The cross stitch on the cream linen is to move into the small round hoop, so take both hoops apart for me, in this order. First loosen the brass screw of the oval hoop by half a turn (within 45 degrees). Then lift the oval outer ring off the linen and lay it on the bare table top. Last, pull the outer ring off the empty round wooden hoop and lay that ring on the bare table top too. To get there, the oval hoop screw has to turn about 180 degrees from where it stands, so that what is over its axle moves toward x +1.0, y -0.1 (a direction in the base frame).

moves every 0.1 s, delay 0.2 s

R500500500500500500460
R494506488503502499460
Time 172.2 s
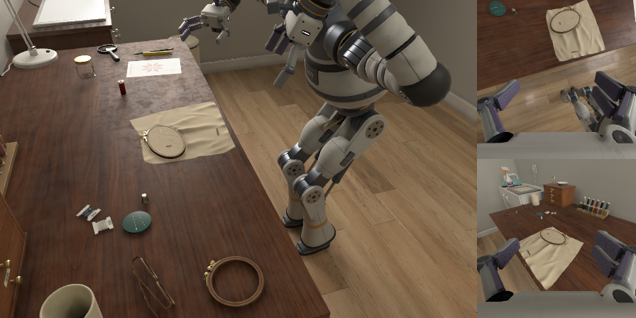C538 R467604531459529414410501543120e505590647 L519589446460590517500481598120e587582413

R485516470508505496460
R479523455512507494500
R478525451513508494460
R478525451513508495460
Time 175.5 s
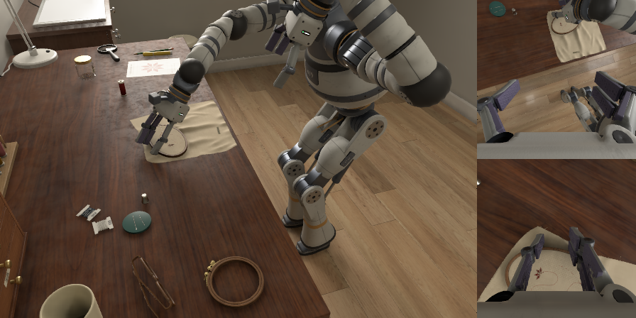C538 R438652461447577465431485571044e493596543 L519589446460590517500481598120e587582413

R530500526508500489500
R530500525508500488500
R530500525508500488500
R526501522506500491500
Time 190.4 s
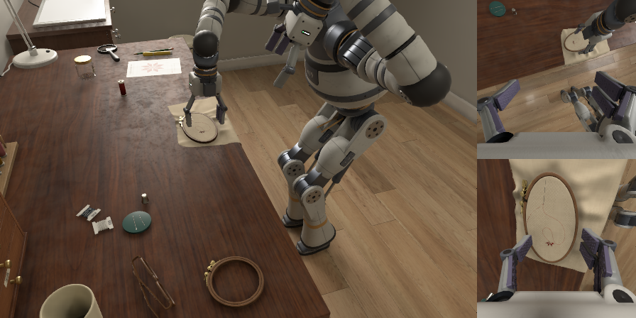C538 R473649486493600497592507538085e488580554 L519589446460590517500481598120e587582413

R500510500
R500509500
R500507500
R500505500
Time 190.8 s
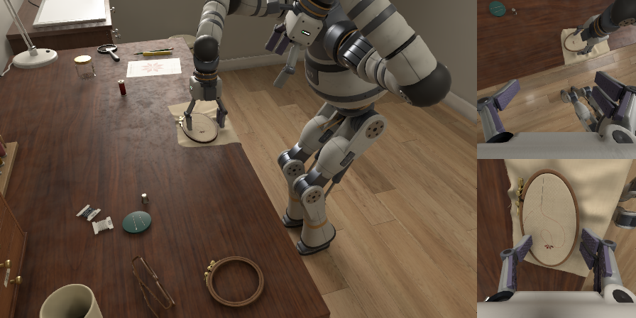C538 R473652486493600497592508538085e488582553 L519589446460590517500481598120e587582413

R500505500
hold
hold
R500506500500500500488
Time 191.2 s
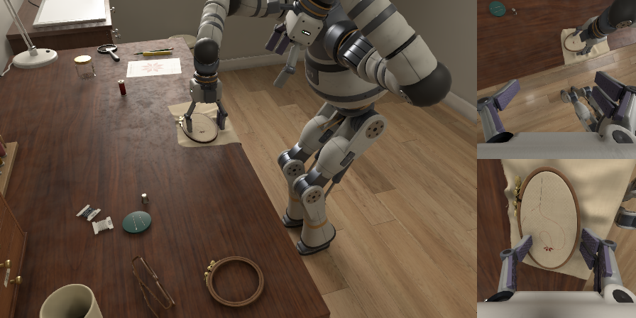C538 R473654486493600497592508538086e488582553 L519589446460590517500481598120e587581413

R500507500
R500508500
R499509499
R499510499
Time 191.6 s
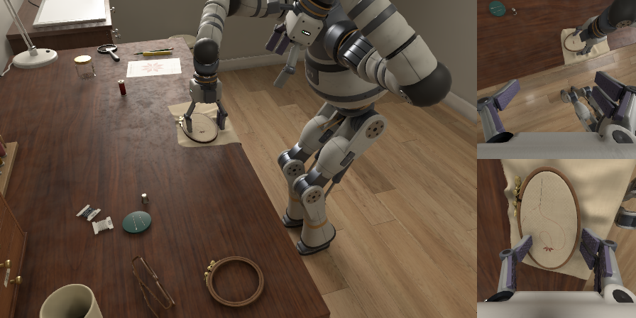C538 R473654486493600497592507538086e488583553 L519589446460590517500481598120e587582413

R500512500501500498500
R499512500502500495500
R499511499503500493500
R499510500504499491500
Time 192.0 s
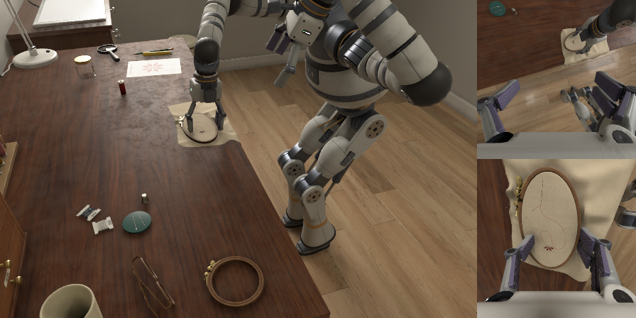C538 R473653486493600497592508538078e488583553 L519589446460590517500482598120e587582413

R499509500504499490500
R499511500504499490500
R500512500503500492504
R501512500501500498490
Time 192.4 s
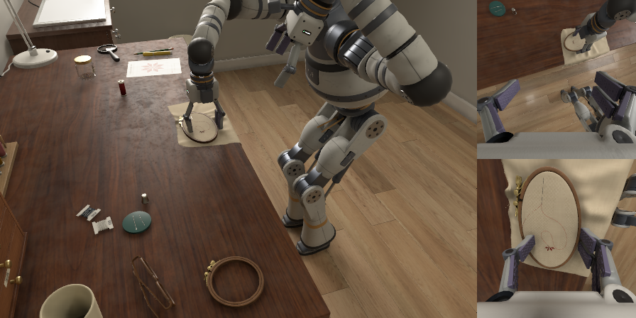C538 R472653486499600500592501538080e489585550 L519589446460590517500482598120e587582413

R502511501499499502500
R501510501499499502494
hold
hold
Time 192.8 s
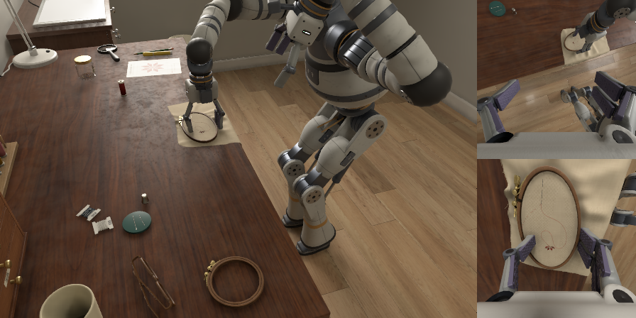C538 R472653486498600499593502537079e489585551 L519589446460590517500482598120e587582413

hold
hold
hold
hold
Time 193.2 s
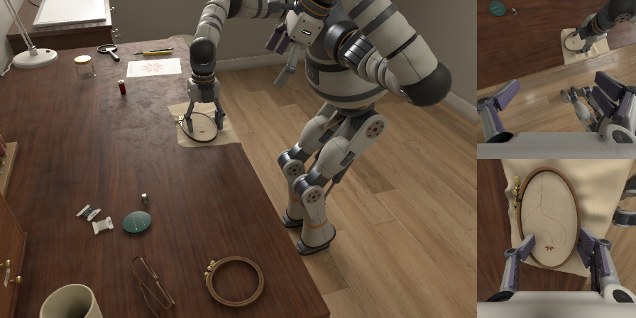C538 R472653486497600498593504537078e489584552 L519588446460590517500481598120e587582413

hold
R500503500501499499539
R499498499500500500500
R497498499500500499500
R496499499501500497500
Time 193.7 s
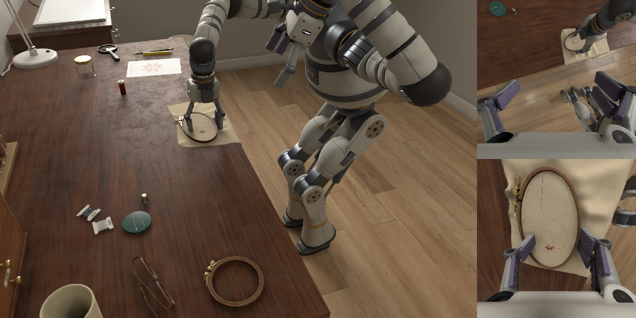C538 R472653486496600499593504538077e489584552 L519589446460590517500481598120e587582413

R497500499
R496501498501499498500
R495502498
R496504499501499499500
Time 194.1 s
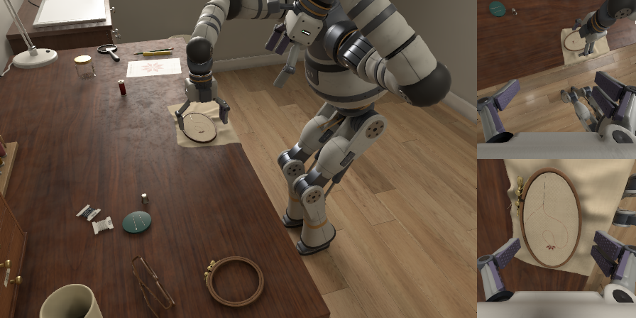C538 R471652485498600499593502537118e489585550 L519588446460590517500481598120e587582413

R498508500
R499510500
R499507500
hold
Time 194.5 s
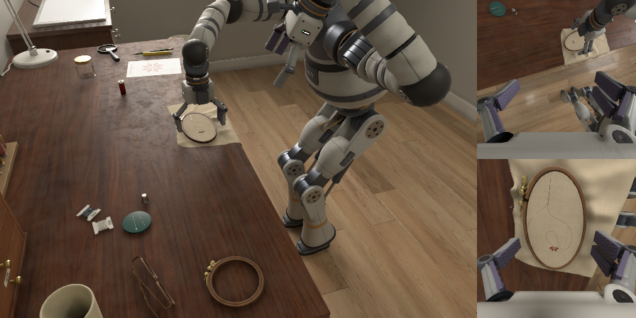C538 R470654485500600500592500539118e490587548 L519588446460590517500481598120e587581413

R500501500
hold
hold
R500501500500500499479
hold
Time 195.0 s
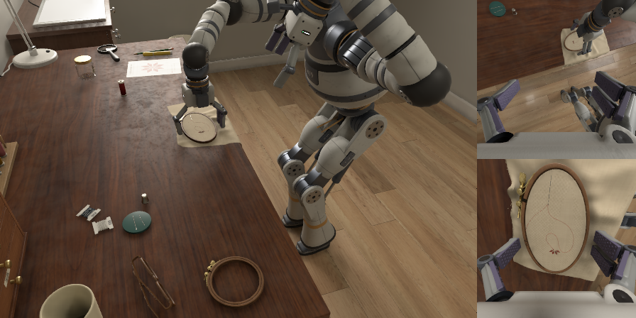C538 R469656485500600500592500539118e490588548 L519589446460590517500481598120e587582413

hold
hold
hold
R500500500
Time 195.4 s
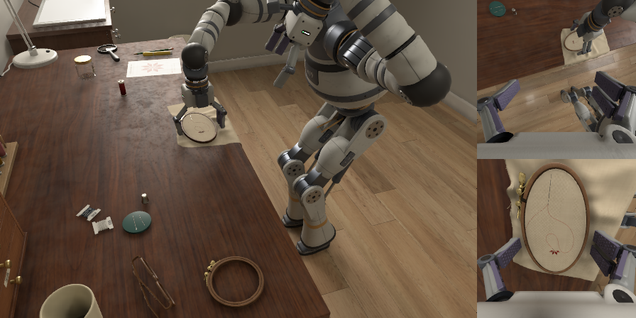C538 R469656485500600500592499539110e490588548 L519589446460590517500481598120e587582413

hold
R500500500500500500495
R500498500
R500495500
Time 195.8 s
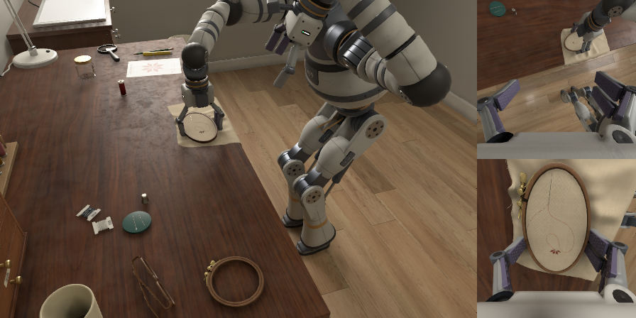C538 R469656485500600500592500539101e490588548 L519589446460590517500481598120e587582413

R500489500
R500484500
R500485500
hold
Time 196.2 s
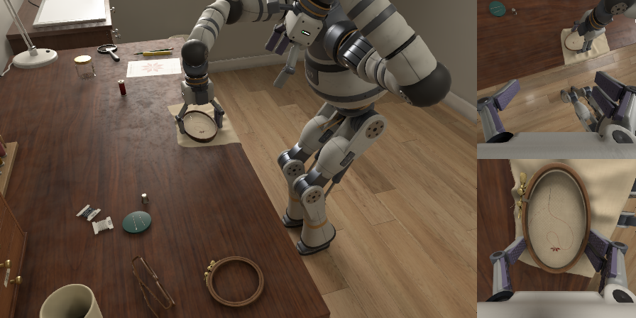C538 R469653485500600500592500539101e490587548 L518589446460590517500481598120e587582413

hold
hold
R493490518500493500500
R487482537500485500500
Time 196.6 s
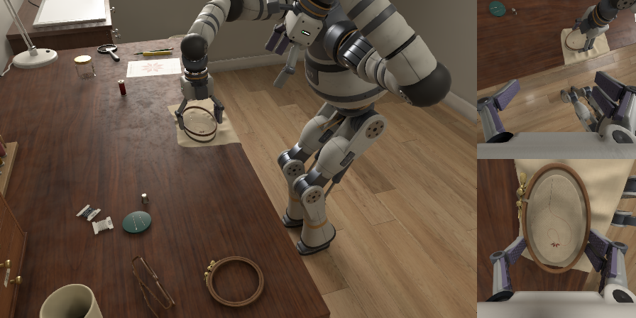C538 R469650485500600500592500539101e490585548 L518589446460590517500481598120e587582413

R482484551500481500500
R481494555500481499500
R480499557501481499500
R479500557501481499500
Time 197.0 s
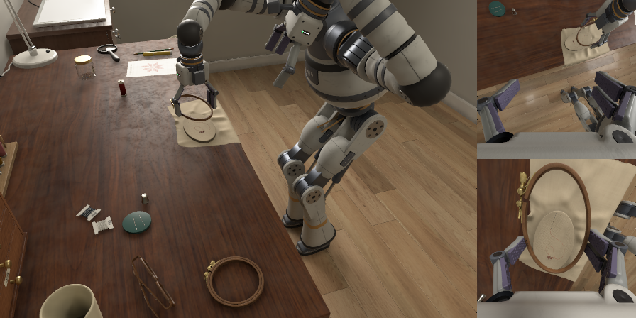C538 R464645499499600499583501556101e485580561 L519589446460590517500481598120e587582413

R480500556501481500500
R480500557501481500500e495505550
R480500557501481500500
R480501557501481500500
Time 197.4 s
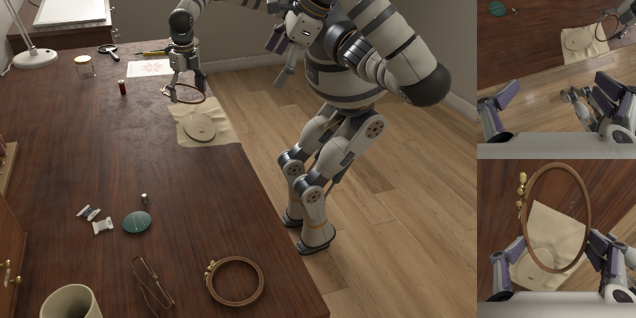C538 R456645522500600499565501576101e479579583 L519589446460590517500481598120e587582413

R481504553501481500500
R482508549501482500500
R486519538501486500500
R491527527501490500500
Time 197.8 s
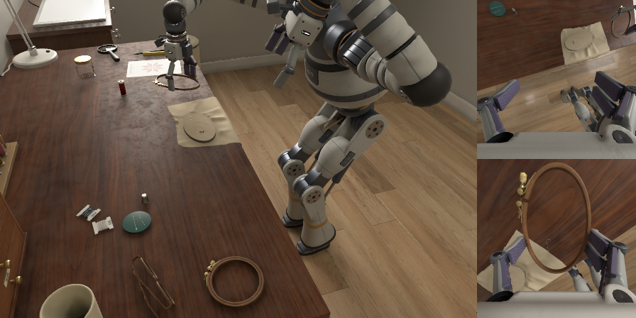C538 R448646544500600499542501591101e480581601 L519589446460590517500481598120e587581413

R495526514501494500500
R498517506
R500509502
hold
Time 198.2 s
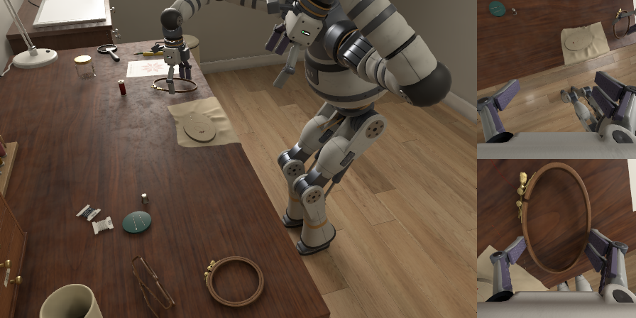C538 R444655553501600500530500595101e480586609 L518589446460590517500481598120e587581413

R500501500
R500501500500499500500
hold
hold
R500501500500500500519 L500500500500500500479
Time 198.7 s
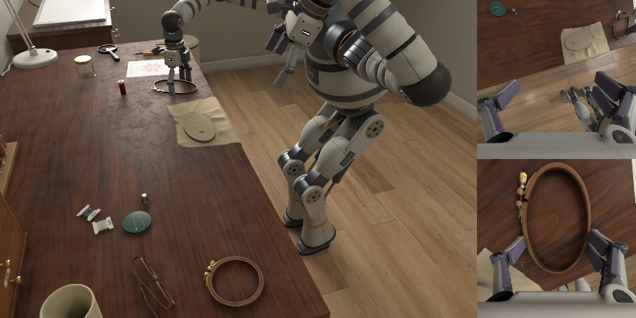C538 R444656553500600500530500595101e480587609 L519589446460590517500481598120e587581413

hold
hold
hold
hold
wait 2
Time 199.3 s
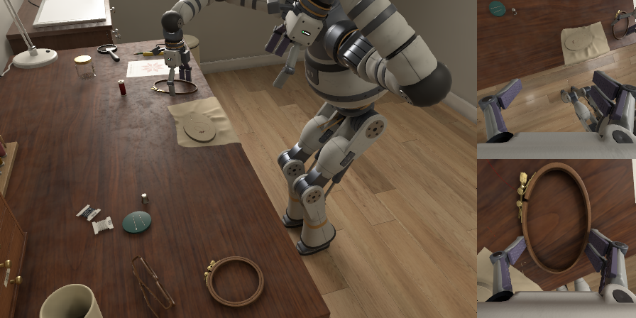C538 R444656553500600500530500596105e480587609 L519589446460590517500481598107e587581413

hold
R500495500 L494509507499499498500
R500487500 L485524520498497495500
R500481500 L477536530498496492500
R500478501500499501500 L475540534498496491500
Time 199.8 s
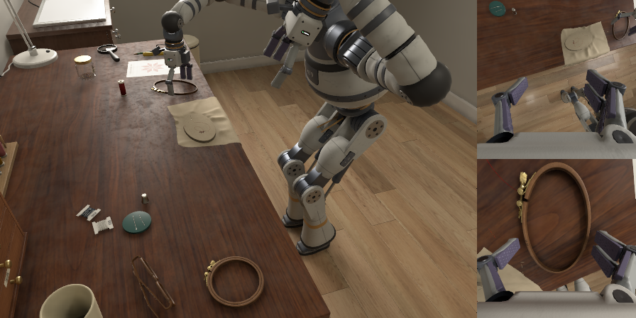C538 R444656553500600500530500595120e480586609 L518590446461590516499482598099e586581413

R503477502501497504500 L474541534498496491500
R506477504501495507500 L475541534498496492500
R507478506502494508500 L475541534498496492500
R507479506502494508500 L475540534498496492500e452497516
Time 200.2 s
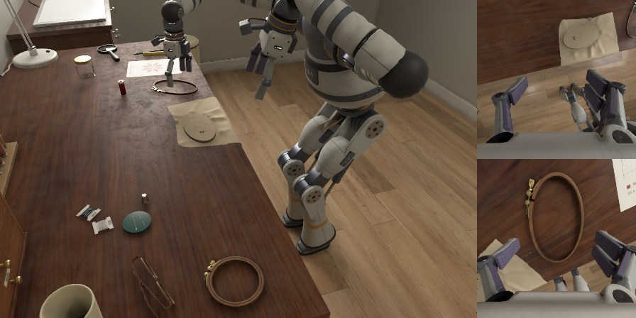C538 R444647554497600500528500596120e482582611 L508605459471595511491486599099e574577415

R508480506502493509500 L474540534498496492500e449501520
R508480506502493509500 L474541535498496492500
R508480506502493509500 L474540535498496493500
R508481506502493508500 L474540534498496493500
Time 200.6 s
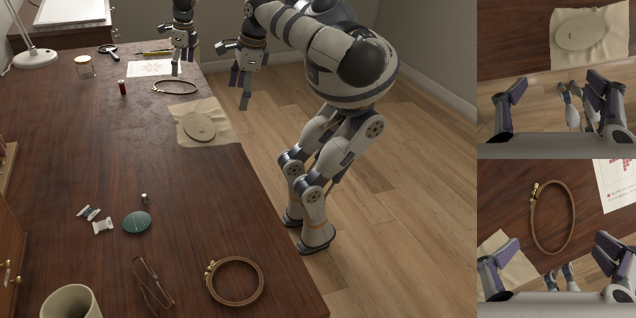C538 R448639556485599502519501598120e485577616 L497622472483598506484491598099e554575421

R508480506502493508500 L474541534498496493500
R508480507502493509500 L474541534497496492500e455517539
R507485505502495507500 L480532527498496494500
R503493502 L489517515
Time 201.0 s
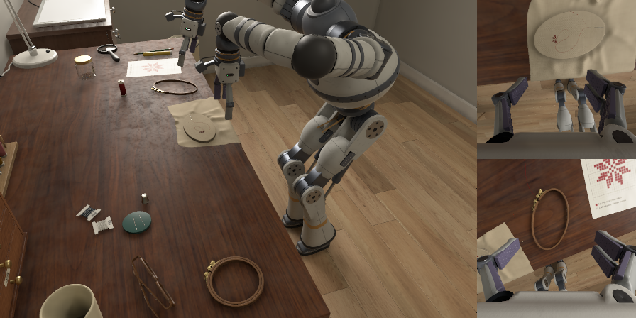C538 R451630559472596502509501600120e489573622 L487638486495600502478497597099e534577434

R501498500
hold
hold
L500511499
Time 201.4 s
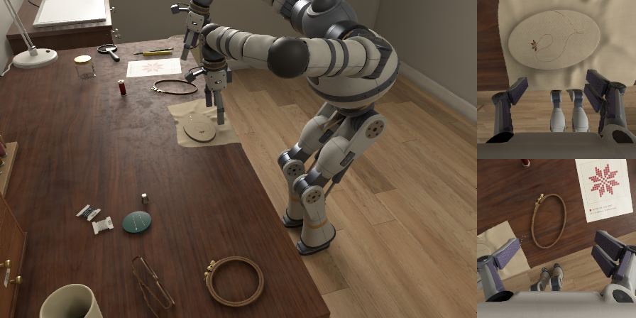C538 R453626560465594502505500600120e491572624 L481646493501600500474500597099e525581443

L500522499
L500524499
L497518499
L491509495
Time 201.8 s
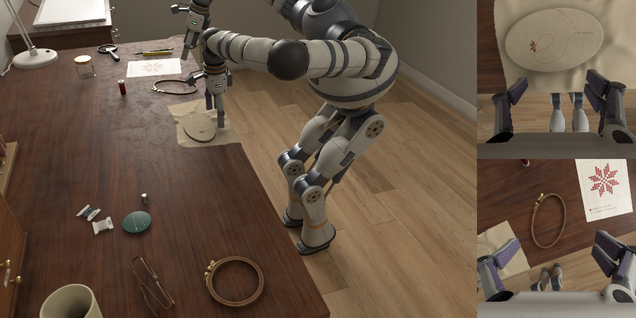C538 R453626560466594502505500600120e491572624 L481651493500600500474500597099e525583442

L484503490500499500500
L477500485500497500500e497505503
L473500481500496500500e497506503
L470500479500495501500e495508505
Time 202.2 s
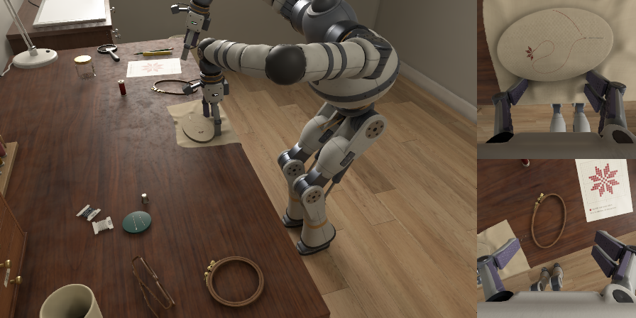C538 R453626560466594502505500600120e491572624 L478655491500600500474500596099e524586443

L470500479500495501500
L470500479499495501500
L471500479499496501500
L477498483
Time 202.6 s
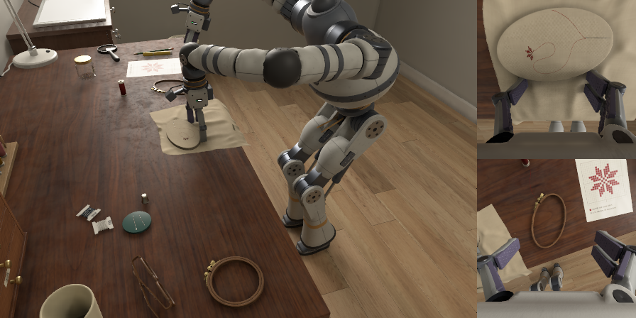C538 R453626560466594502505500600120e491572624 L467655483501600501468500595099e522589445

L484494489500499501500
L494485496
L501478501
L503483502
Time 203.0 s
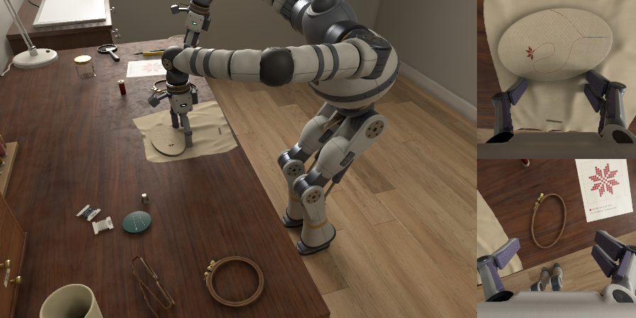C538 R453626560466594502505500600120e491572624 L457654476501600501464500593099e519590450

hold
hold
hold
hold
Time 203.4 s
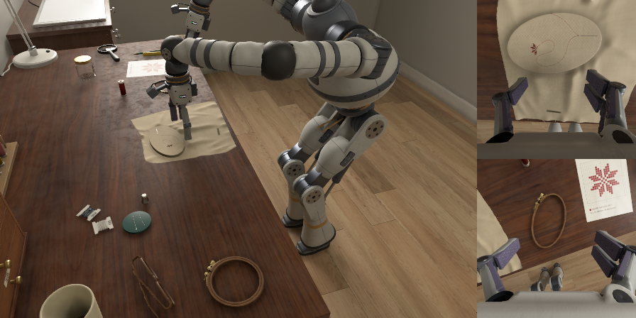C538 R453626560466594502505500600120e491572624 L458648476500600500464500593099e520586450

hold
L507497479499492502500e511500481
L514493457498484505500
L518491444498480506500
R500500500 L518491444498480506500
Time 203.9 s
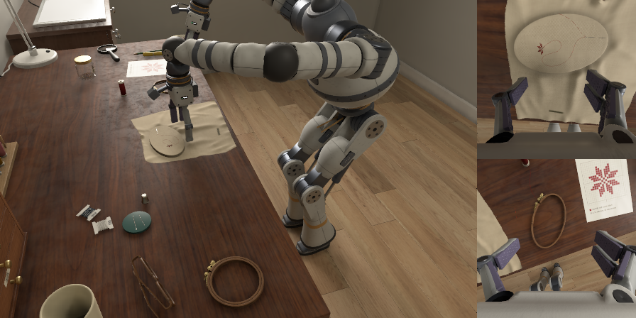C538 R452626560466594502505500600120e491572624 L459648471498600499458500591099e521586447

L518492445497480505500e533495467
L518492444497480505500e533498470
L518493444497480505500e533500474
L518494445496481505500
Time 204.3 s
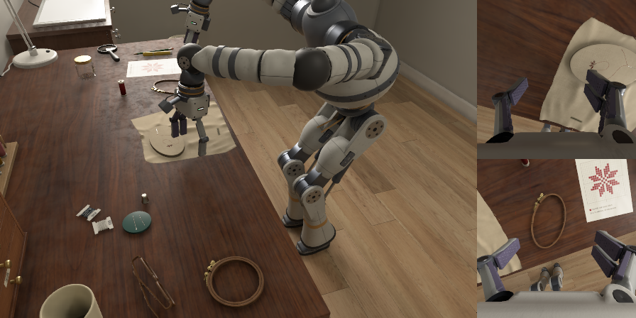C538 R452626560466594502505500600120e491572624 L467644449490599494434498575099e534583432

L519496445495481504500
L518496445495480504500
L518497445495480504500
L518498444495480504500e522506488
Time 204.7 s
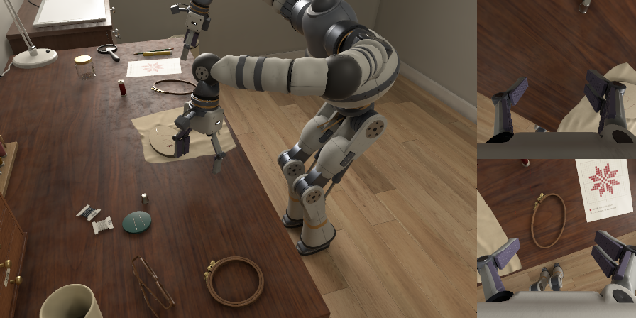C538 R452626560466594502505500600120e491572624 L475642427486598486417496555099e548583422

L518499444494480504500
L519500445494481503500
L518500445494481503500
L518501445493480502500
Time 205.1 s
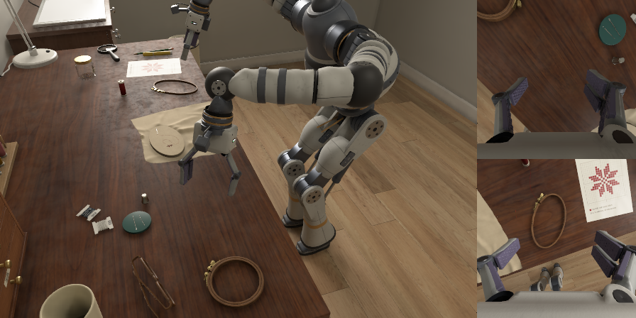C538 R452626560466594502505500600120e491572624 L482641404485596475405493530099e557584417

L518503445493480502500
L519503445493481502500e501507497
L519504444493480501500
L519505445492480501500
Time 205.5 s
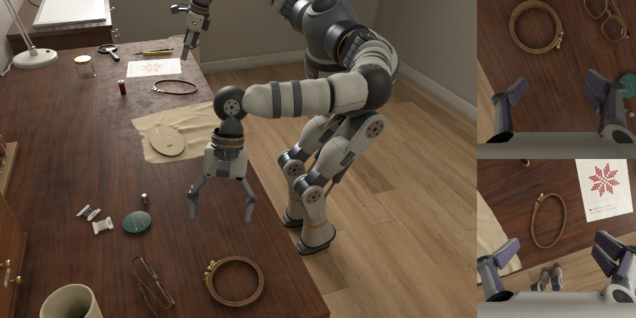C538 R452626560466594502505500600120e491572624 L490642382491593464400491503099e562585416

L518505445492480501500
L517504449493482501500
L511502467495489501500
L503500486
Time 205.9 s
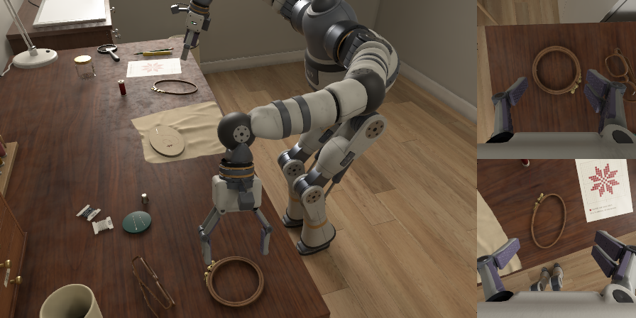C538 R453626560466594502505500600120e491572624 L498644360501589455404489476099e559588416

L499499498498499500500
L499500500
hold
L500504501
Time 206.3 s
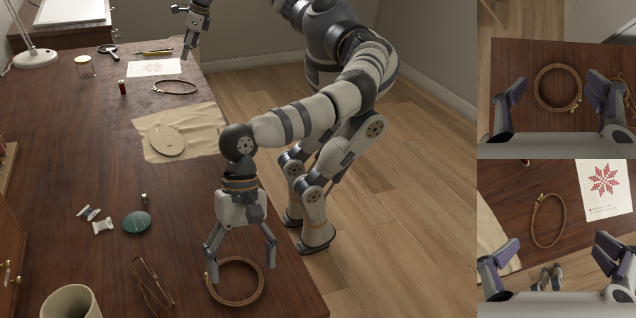C538 R452626560466594502505500600120e491572624 L500644354504588452406487470099e555589417

L500509502
L500514502
L501515502
L501515502
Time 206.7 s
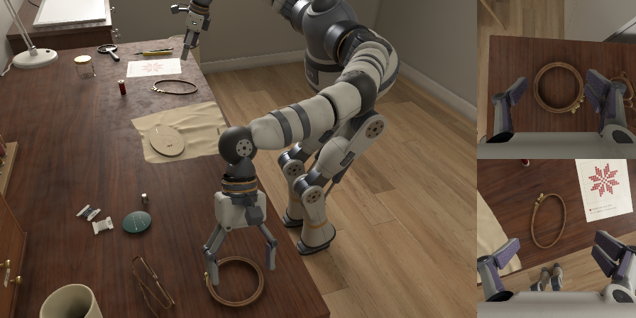C538 R452626560466594502505500600120e491572624 L500647354504588452405488470099e555589417

L500513501
L500510500
L500507500e501508499
L500505500e501506499
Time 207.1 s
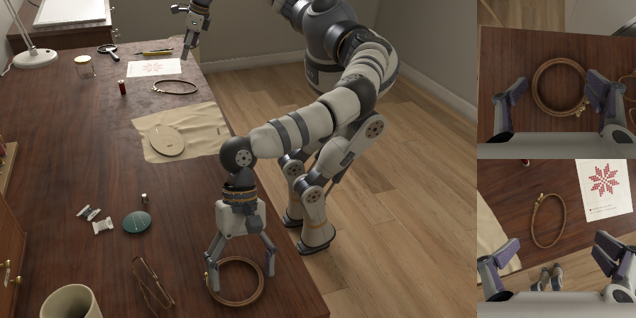C538 R452626560466594502505500600120e491572624 L500652355504588452405488470099e556591417

L500506500
L500506500
hold
L500506500
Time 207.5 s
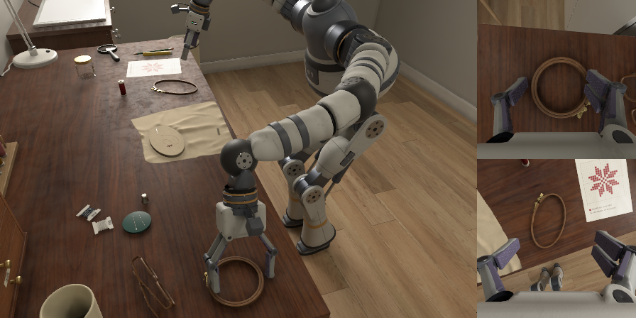C538 R453626560466594502505500600120e491572624 L500653355503587452406487470100e556593416

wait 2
L500507500500500499488
L499508500
L499509500
L499510500
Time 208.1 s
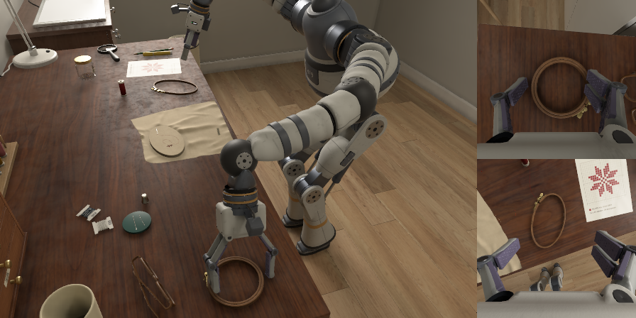C538 R453626560466594502505500600120e491572624 L501653355503587451406487470100e556593416

L499511500
hold
L498511500502501497500
L499512499503501495500
